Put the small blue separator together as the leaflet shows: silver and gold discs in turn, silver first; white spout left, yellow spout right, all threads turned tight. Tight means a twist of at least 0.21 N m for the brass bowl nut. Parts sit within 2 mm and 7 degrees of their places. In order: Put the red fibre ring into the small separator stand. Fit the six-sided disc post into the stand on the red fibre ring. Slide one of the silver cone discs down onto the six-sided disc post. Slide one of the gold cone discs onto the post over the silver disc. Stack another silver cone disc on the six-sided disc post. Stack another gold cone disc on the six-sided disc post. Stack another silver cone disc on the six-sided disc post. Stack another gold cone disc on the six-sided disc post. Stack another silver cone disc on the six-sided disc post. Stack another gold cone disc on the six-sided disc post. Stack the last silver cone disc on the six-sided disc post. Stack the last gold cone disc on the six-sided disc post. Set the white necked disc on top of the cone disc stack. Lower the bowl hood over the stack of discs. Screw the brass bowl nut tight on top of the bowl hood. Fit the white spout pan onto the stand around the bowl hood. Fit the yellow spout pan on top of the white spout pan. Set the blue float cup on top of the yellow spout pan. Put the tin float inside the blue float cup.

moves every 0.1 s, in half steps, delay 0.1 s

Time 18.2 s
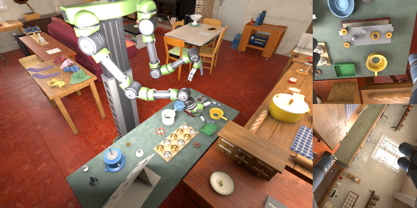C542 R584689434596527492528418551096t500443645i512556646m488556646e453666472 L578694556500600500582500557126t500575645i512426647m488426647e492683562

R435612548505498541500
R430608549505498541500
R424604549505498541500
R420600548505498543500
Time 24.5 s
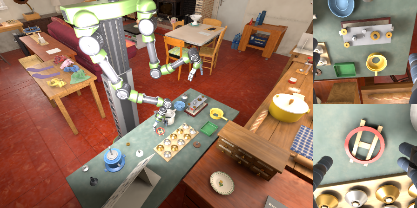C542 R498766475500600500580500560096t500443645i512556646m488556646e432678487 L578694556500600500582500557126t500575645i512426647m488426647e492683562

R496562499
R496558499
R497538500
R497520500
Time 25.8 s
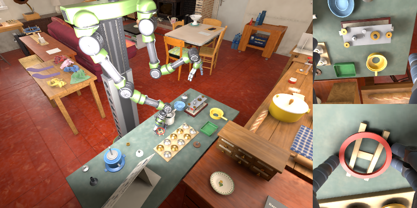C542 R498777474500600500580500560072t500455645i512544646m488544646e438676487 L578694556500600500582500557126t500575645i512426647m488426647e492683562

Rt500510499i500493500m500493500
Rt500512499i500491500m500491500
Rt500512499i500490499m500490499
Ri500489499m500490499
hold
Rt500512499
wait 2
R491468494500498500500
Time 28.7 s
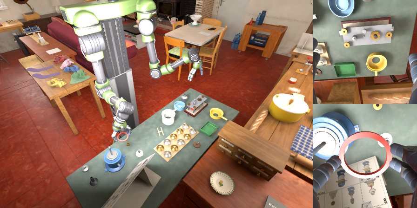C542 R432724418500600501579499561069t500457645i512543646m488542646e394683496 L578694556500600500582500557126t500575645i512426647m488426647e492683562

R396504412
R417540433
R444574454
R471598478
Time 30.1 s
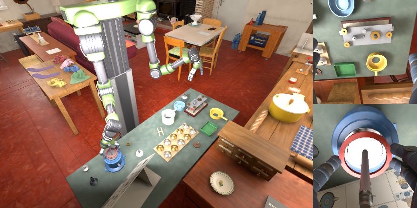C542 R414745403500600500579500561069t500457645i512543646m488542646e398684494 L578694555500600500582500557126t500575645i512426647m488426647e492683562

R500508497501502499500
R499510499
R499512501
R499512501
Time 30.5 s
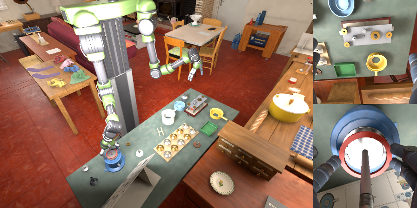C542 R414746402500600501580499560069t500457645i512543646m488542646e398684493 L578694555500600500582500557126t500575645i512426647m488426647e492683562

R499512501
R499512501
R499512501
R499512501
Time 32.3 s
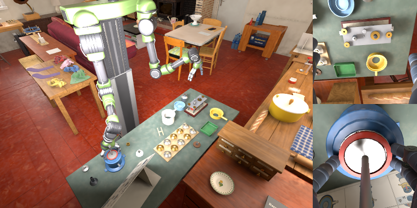C542 R414751402502600498580500560071t500456645i512543646m488543647e398684495 L578694556500600500582500557126t500575645i512426647m488426647e492683562

Rt500496500i500504500m500504500
Rt500493500i500507500m500507500
Rt500495500i500505500m500505500
hold
hold
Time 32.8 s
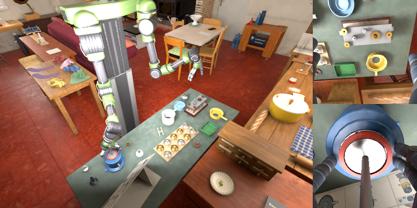C542 R414751402502600498580500560083t500450645i512549647m488549647e398684495 L578694555500600500582500557126t500575645i512426647m488426647e492683562

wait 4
R499500501
hold
hold
R499480501
R499460501
R499438501
R499426501
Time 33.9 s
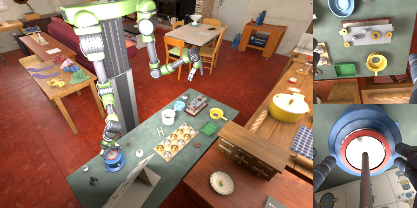C542 R414747402502600497580500560085t500448645i512551646m488550647e398684495 L578694555500600500582500557126t500575645i512426647m488426647e492683562

R499420501503500500500
R499416501
R496406499501510501500
R489398492501520501500t500505500i500495500m500496500
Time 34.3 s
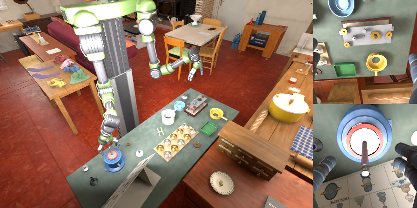C542 R414734402502600498580499560085t500448645i512551646m488550647e398684495 L578694555500600500582500557126t500575645i512426647m488426647e492683562

R474394475501530501500t500512500i500488500m500488500
R456404454500534500500t500512500i500488500m500488500
R437436433500538500500t500512500i500488500m500488500
R423476416501538501500t500512500i500488500m500488500
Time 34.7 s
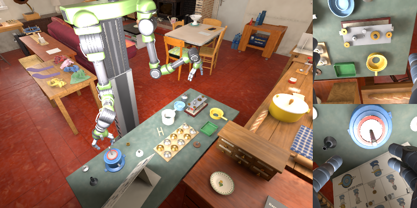C542 R409717398502600498589500546064t500459645i512540646m488540647e400684488 L578694556500600500582500557126t500575645i512426647m488426647e492683562

R418518412501538501500t500512500i500488500m500488500
R418548415501538501500t500501500i500499500m500499500
R427572423501540501500t500505499i500496499m500496499
R434588433500540500500t500502500i500498500m500498500
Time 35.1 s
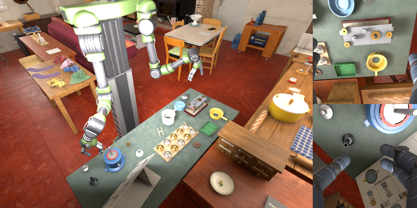C542 R396720383501600499597499525046t500469645i512531647m488531647e402683473 L578694555500600500582500557126t500575645i512426647m488426647e492683562

R444600443499538501500t500506499i500496499m500495499
R453610451499538501500t500508498i500494499m500494499
R464618462499538501500t500500501i500500501m500500501
R474620475500538500500t500503500i500498500m500498500
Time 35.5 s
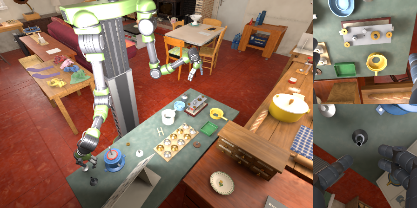C542 R387737373501600499600499502033t500476644i512526646m488526646e401680461 L578694555500600500582500557126t500575645i512426647m488426647e492683562

R484608487500534500500t500498501i500499501m500499501
R493588496500526500500t500503500i500497500m500497500
R497554500499516501500t500499500i500499500m500499500
hold
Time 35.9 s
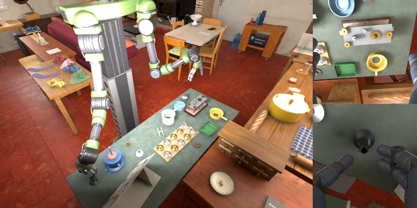C542 R384755370501600500599499484032t500476645i512525646m488525647e401677451 L578694555500600500582500557126t500575645i512426647m488426647e492683562

hold
R500500503500500500500
R500498503
hold
R497512500
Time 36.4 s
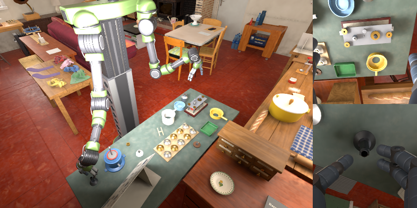C542 R384757370500600499598500482033t500474645i512525646m488525646e401676450 L578694555500600500582500557126t500575645i512426647m488426647e492683562

R493536496
R490554493
R493560493
R497548497
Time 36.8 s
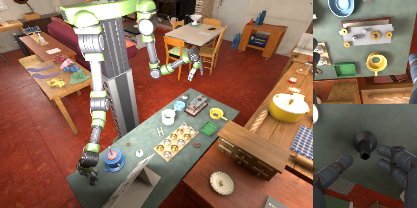C542 R384760370500600500598500482033t500474645i512525646m488525646e400675447 L578694555500600500582500557126t500575645i512426647m488426647e492683562

R500528500
R500510503500500500500
hold
hold
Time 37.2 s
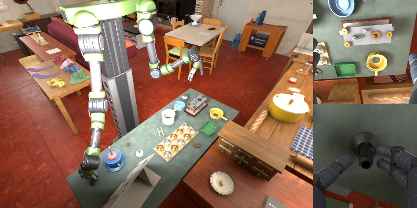C542 R383768369500600500598500482033t500474645i512525646m488525646e400672442 L578694555500600500582500557126t500575645i512426647m488426647e492683562

hold
Rt500503500i500496500m500496500
Rt500504500m500495500
Ri500496500
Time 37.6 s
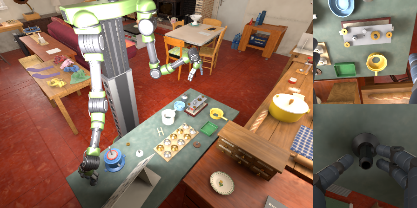C542 R383768369500600500598500482031t500476645i512523646m488523646e400672442 L578694555500600500582500557126t500575645i512426647m488426647e492683562

Rt500504500i500496500m500495500
Rt500504500i500496500m500495500
Ri500496500m500495500
Rt500504500i500496500m500495500
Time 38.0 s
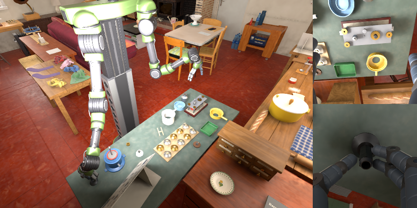C542 R383768369500600500598500482022t500480645i512519646m488518646e400672442 L578694555500600500582500557126t500575645i512426647m488426647e492683562

Rt500504500i500496500m500495500
Ri500496500m500495500
Rt500499500i500496500m500498500
Ri500496500m500500499
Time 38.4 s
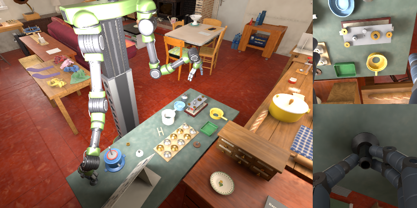C542 R383768369500600500598500482013t500484645i512514646m488513647e400672442 L578694555500600500582500557126t500575645i512426647m488426647e492683562

Ri500495500
Ri500495500m500501500
Rt500502499i500499499m500497499
Rt500504499
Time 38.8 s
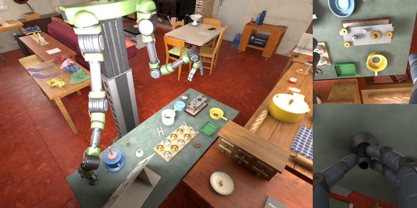C542 R383768369500600500598500482013t500482645i512510647m488513646e400672442 L578694555500600500582500557126t500575645i512426647m488426647e492683562

hold
Rm500498500
Ri500498500
Ri500497499m500497499
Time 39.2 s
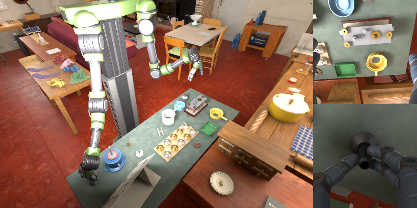C542 R383768369500600500598500482012t500483645i512512646m488512646e400672442 L578694555500600500582500557126t500575645i512426647m488426647e492683562

hold
hold
R501466504500494500500m500497499 L500476503500506500500
R504434507500488500500 L500450503500514500500
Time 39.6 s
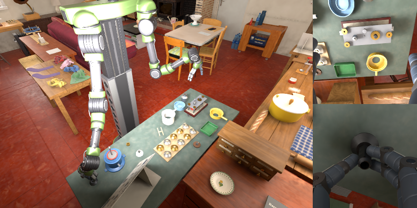C542 R383768369500600500598500482011t500483645i512511646m488512646e400672442 L578694555500600500582500557126t500575645i512426647m488426647e492683562

R513398518500480500500 L500422503499520499500
R522380527500472500500t500503499 L500412506499524499500
R527370535500468500500t500504499m500496499 L499418504500522500500
R532368536500466500500 L500432506500520500500
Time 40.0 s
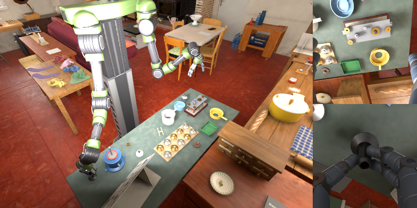C542 R386752371500600500600500494011t500483645i512511646m488512646e401677453 L578682555500600500588500547126t500575645i512426647m488426647e497682561

R533370541500466500500t500505499i500497499 L500456503
R533374538501466499500
R530388535501470499500m500496498
R526406531501474499500i500496499m500495498
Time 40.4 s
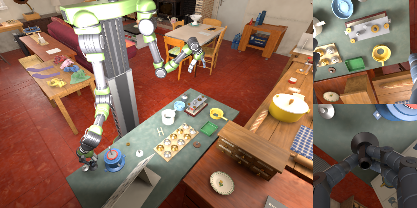C542 R391733377500600499599500511010t500484645i512511646m488511646e402681465 L578675556500600500591500541126t500575645i512426647m488426647e503681560

R516440521
hold
R501490504501498501500
R499498501
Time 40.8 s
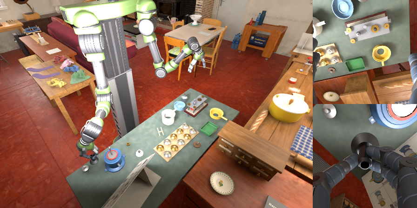C542 R394721381500600500597500522010t500484645i512511646m488511646e402682469 L578675556500600500591500541126t500575645i512426647m488426647e503681560

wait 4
L500500503
hold
L500500503
hold
hold
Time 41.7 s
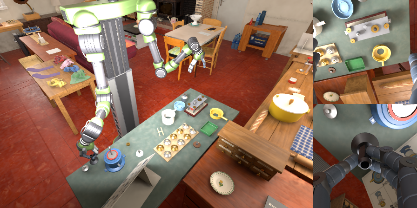C542 R394721381500600500597500523010t500484645i512511646m488511646e402682469 L579675556500600500591500541126t500575645i512426647m488426647e503681560

R499502501 L500502503
R499512501e500514500 L499512501e503514500
R499528501e500530500 L499528501e503530500
R500546503e500546500 L497548503e500546500
R500560503e500552503 L499560501e494554500
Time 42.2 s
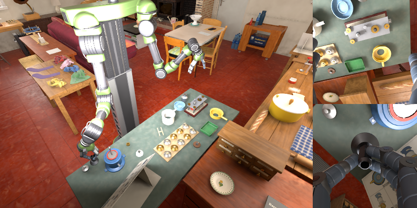C542 R394724381500600500597500523010t500484645i512511646m488511646e402684469 L579678556500600500591500541126t500575645i512426647m488426647e503682560

R499562501e500554503 L499564501e493556501
R499558501e499554501 L499558501e497554500
R499554501e500554500 L497556503e500554500
R499552501e500554500 L497552503e503554500
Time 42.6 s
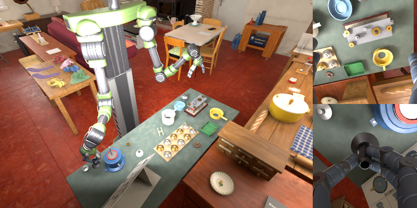C542 R394734381500600500597500523010t500484645i512511646m488511646e402693469 L579688556500600500591500541126t500575645i512426647m488426647e502692561

R499552501e500554500 L499554501e503554500
R499552501e500554500 L500552503e503554500
R499552501e500554500 L500554503e503554500
R499550501e500554500 L499552501e503554500
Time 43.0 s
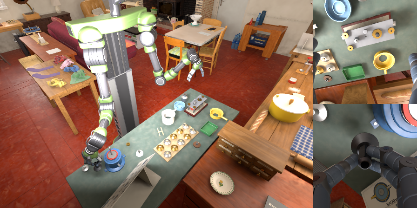C542 R394743381500600500597500523010t500484645i512511646m488511646e402702469 L579698556500600500591500541126t500575645i512426647m488426647e502701561

R499542501e501554499 L499544501e510552498
R499528501e500542497 L499528501e511540497
hold
hold
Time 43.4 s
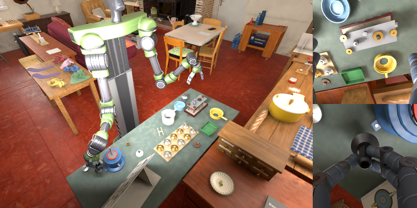C542 R394750381500600500597500523010t500484645i512511646m488511646e402711469 L579705556500600500591500541126t500575645i512426647m488426647e503710560

hold
hold
R500478503499490499500
R501452504499480499500
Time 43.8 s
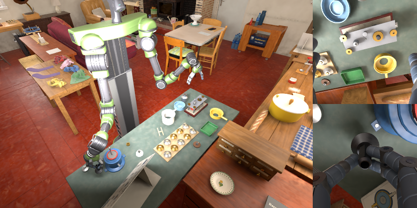C542 R394750381500600500597500523010t500484645i512511646m488511646e402712469 L579705556500600500591500541126t500575645i512426647m488426647e503710560

R506422508500468500500
R510404515500462500500
R517394522500458500500
R524392529500456500500t500505498i500497499m500496499
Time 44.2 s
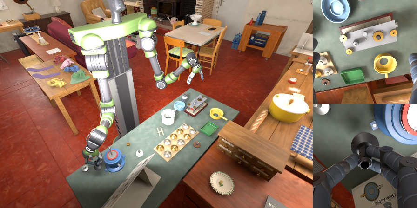C542 R395738382500600500592500540010t500484645i512511646m488511646e402712469 L579705556500600500591500541126t500575645i512426647m488426647e503710560

R533394538501454499500
R539400546501452499500
R546408556501454499500
R553420563500454500500
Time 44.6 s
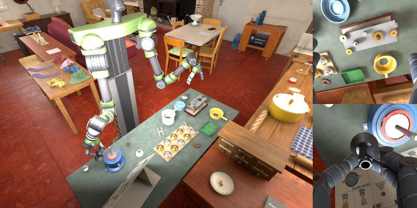C542 R400722387500600500580500560010t500484645i512511646m488511646e403712470 L579705556500600500591500541126t500575645i512426647m488426647e503710560

R560438570500454500500
R563460573500456500500
R549498559501464499500
R530526538501476499500
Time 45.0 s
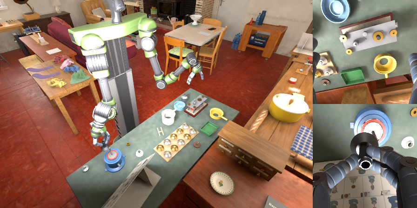C542 R411710400500600500559501581010t500484645i512511646m488511646e404713474 L579705556500600500591500541126t500575645i512426647m488426647e503710560

R513532518
hold
R500508500500498497500
hold
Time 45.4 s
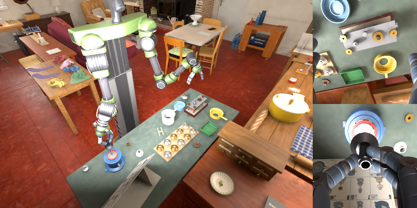C542 R414715403500600500553500585010t500484645i512511646m488511646e403713481 L579705556500600500591500541126t500575645i512426647m488426647e503710560

hold
R499498501500500500500
R499500501
R499502499503502500500
R499508496504502499500
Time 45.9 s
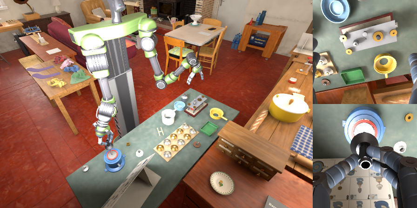C542 R414715403501600500552499585010t500484645i512511646m488511646e402713481 L579705556500600500591500541126t500575645i512426647m488426647e503710560

R499510496
R499514499
R499514501
R497496503
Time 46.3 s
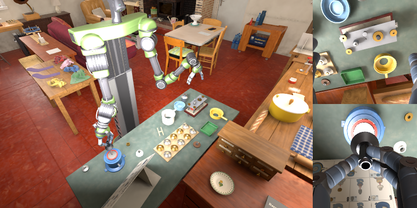C542 R414717402501600502553497585010t500485645i512511646m488511646e403713480 L579705556500600500591500541126t500575645i512426647m488426647e503710560

hold
hold
hold
hold
